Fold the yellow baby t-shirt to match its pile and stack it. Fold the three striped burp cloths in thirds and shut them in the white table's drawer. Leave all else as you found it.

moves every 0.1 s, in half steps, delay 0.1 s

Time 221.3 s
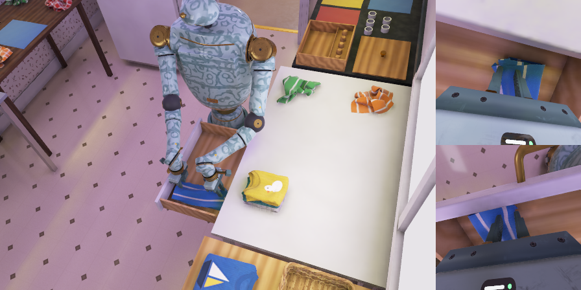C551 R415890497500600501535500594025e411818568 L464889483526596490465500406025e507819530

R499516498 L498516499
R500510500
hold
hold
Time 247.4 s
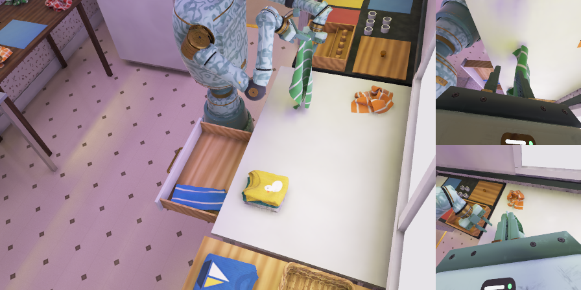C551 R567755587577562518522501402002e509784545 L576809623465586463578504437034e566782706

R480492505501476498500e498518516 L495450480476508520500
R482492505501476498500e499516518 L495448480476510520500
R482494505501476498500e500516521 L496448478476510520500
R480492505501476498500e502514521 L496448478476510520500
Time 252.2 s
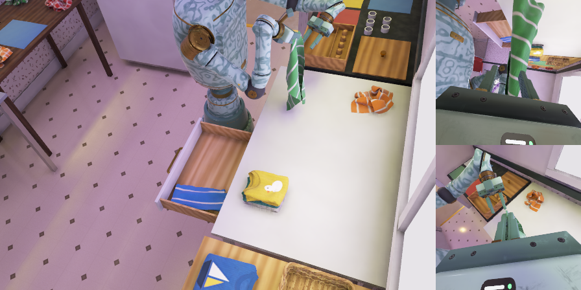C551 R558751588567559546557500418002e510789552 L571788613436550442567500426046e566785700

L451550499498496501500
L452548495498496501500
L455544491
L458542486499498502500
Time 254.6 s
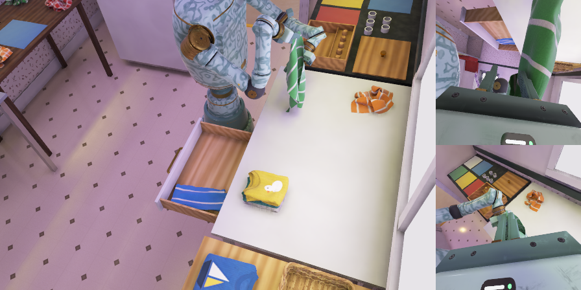C551 R558751589567559546557500418002e510789553 L552811594437548439570500428046e552803690

hold
hold
hold
hold
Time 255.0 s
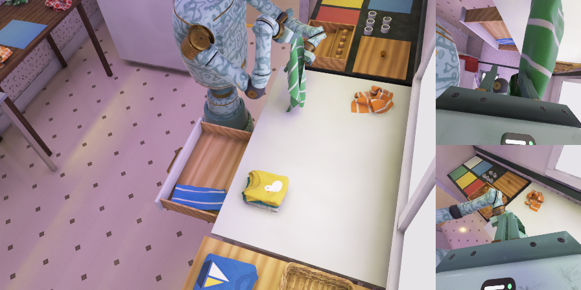C551 R558751589567559546557500418002e510789553 L552811594437548439570500428046e552803690

hold
hold
hold
hold
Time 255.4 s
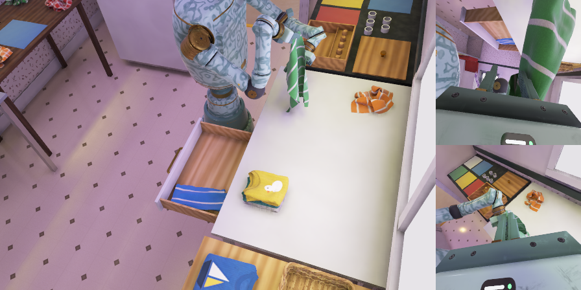C551 R558751589567559546557500418002e510789553 L552811594437548439570500428046e552803690

hold
hold
hold
hold
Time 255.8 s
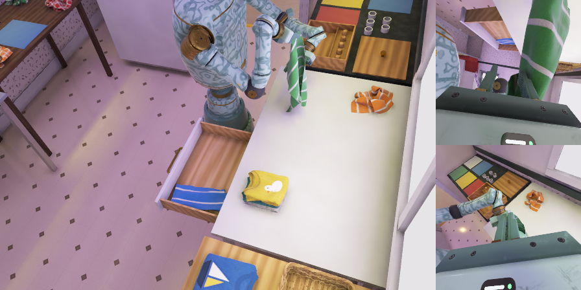C551 R558751589567559546557500418002e510789553 L552811594437548439570500428046e552803690

hold
hold
hold
hold
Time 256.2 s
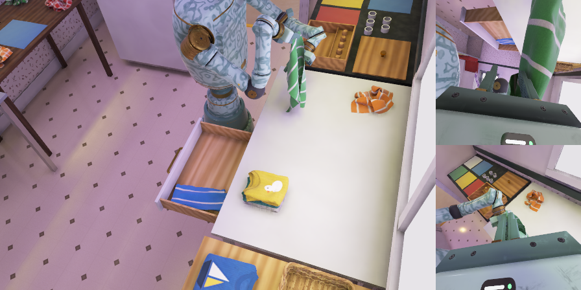C551 R558751589567559546557500418002e510789553 L552811594437548439570500428046e552803690

hold
hold
hold
hold
hold
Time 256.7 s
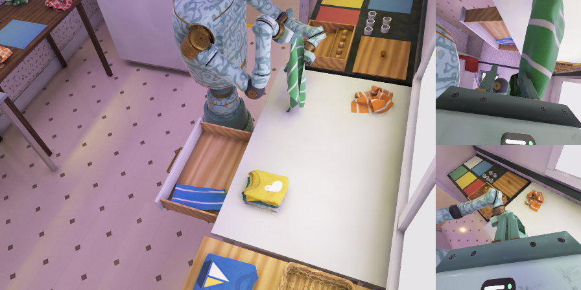C551 R558751589567559546557500418002e510789553 L552811594437548439570500428046e552803690

hold
hold
hold
hold
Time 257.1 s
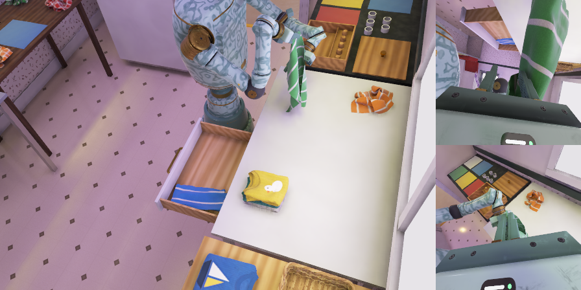C551 R558751589567559546557500418002e510789553 L552811594437548439570500428046e552803690

hold
hold
hold
hold
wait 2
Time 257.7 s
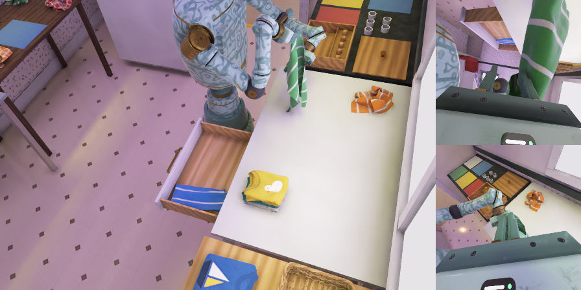C551 R558751589567559546557500418002e510789553 L552811594437548439570500428046e552803690

hold
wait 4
L500492500
L500484500498498499500
L500478500
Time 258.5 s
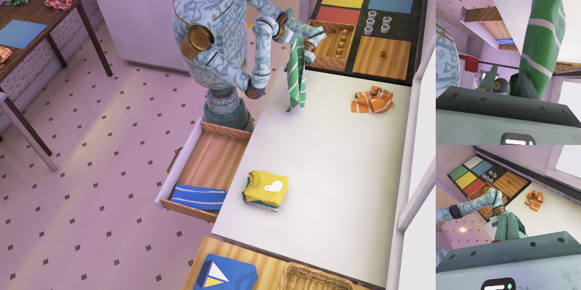C551 R558751589567559546557500418002e510789553 L552810594437548439570500429046e552803690

L499474502
L502468501
L502470501499500502500
L500476500
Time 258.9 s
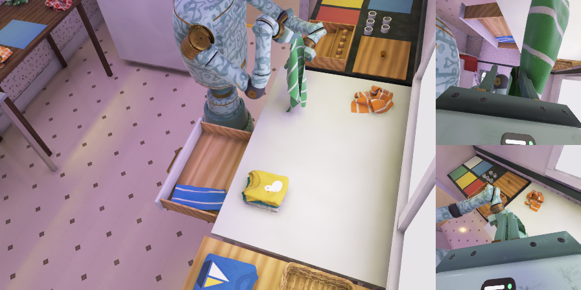C551 R558751589567559546557500418002e510789553 L552805594438547438571500429046e554801690

L500484500
hold
L499496502
hold
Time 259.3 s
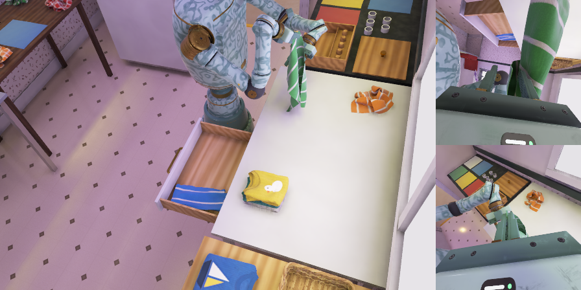C551 R558751589567559546557500418002e510789553 L552802594437547438571500429046e556799690

hold
hold
hold
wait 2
L498500499500500500460
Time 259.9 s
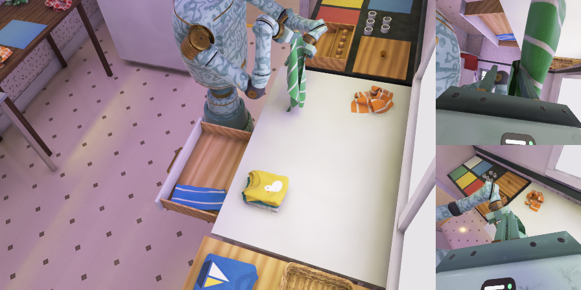C551 R558751589567559546557500418002e510789553 L552802594437547438571500429046e556799690

L498500499500500500460
L500498500500500500469
L500498500
hold
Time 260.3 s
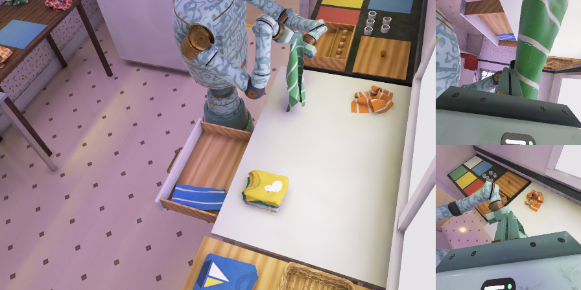C551 R558751589567559546557500418002e510789553 L552802594437547438571500429002e556799690

hold
hold
hold
hold
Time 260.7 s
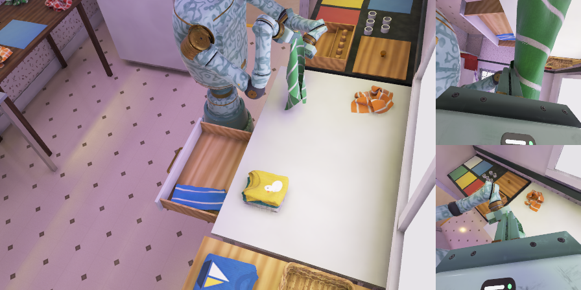C551 R558751589567559546557500418002e510789553 L552802594437547438571500429002e556799690

hold
hold
hold
hold
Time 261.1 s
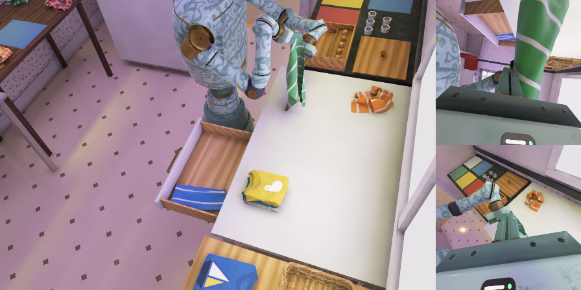C551 R558751589567559546557500418002e510789553 L552802594437547438571500429002e556799690

hold
hold
hold
hold
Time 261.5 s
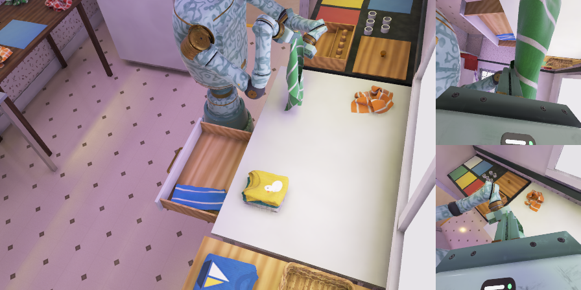C551 R558751589567559546557500418002e510789553 L552802594437547438571500429002e556799690

hold
hold
hold
hold
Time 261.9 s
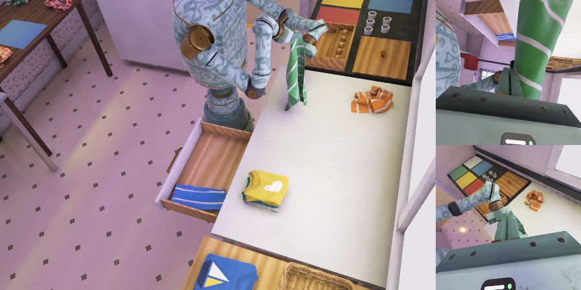C551 R558751589567559546557500418002e510789553 L552802594437547438571500429002e556799690

hold
hold
hold
hold
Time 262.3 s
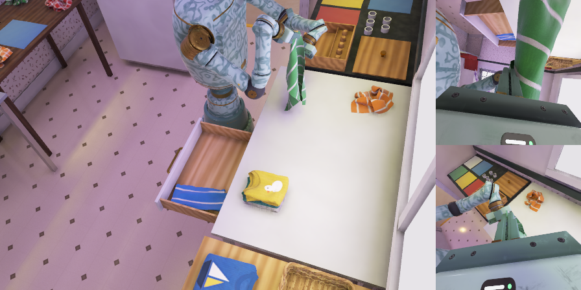C551 R558751589567559546557500418002e510789553 L552802594437547438571500429002e556799690

hold
hold
hold
hold
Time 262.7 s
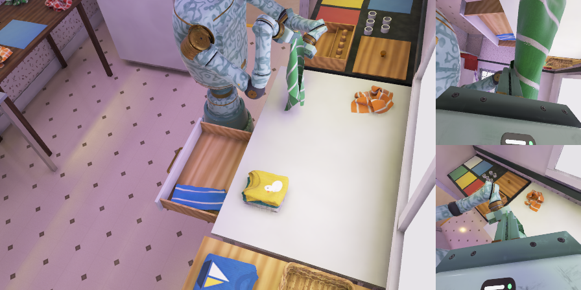C551 R558751589567559546557500418002e510789553 L552802594437547438571500429002e556799690

hold
hold
R499500502502500501500 L499500502
R500500500506504502500 L504498507502496494500
R501500498510512503500 L508496515505494489500
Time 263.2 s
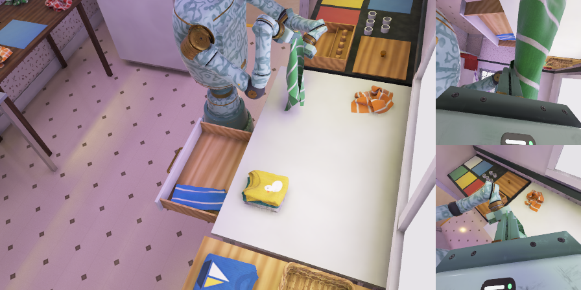C551 R558751589567559546557500418002e510790553 L552802594437547438571500429002e556799690

R503500497513520504500 L515492521508490486500
R504502495519524505500 L520490526509488484500e508488525
R504502495521526506500 L521490529510488480500e509486525
R504502495521528506500 L521490529512488480500
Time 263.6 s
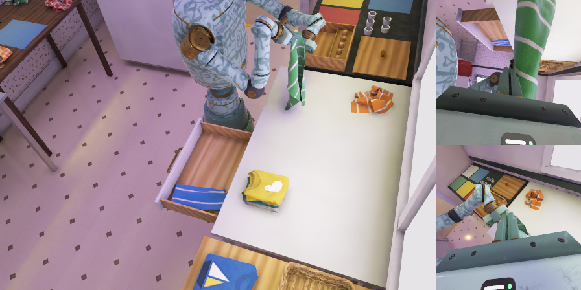C551 R559752588571556543544513411002e509793557 L556800599448557436576495435002e557797697

R504502495521528506500 L520488526512488480500
R504502493521526506500 L520488524512488480500
R504502493519526505500 L520486524512488480500
R504500493519528505500 L520486524512486480500
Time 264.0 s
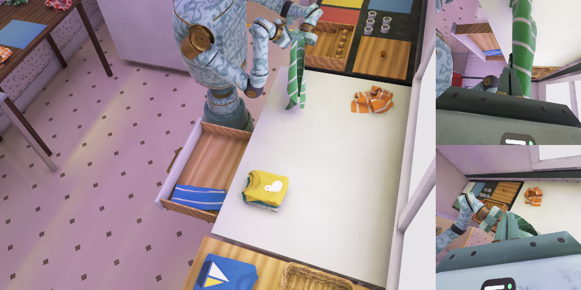C551 R560752586576553537527527407002e508794559 L560798604462568437580490440002e560793701

R505502495521528506500 L521484522510486480500
R505502495521528506500 L519482522510488480500
R504502495521528506500 L519480522512488480500
R504500493521526506500 L519480520512488480500
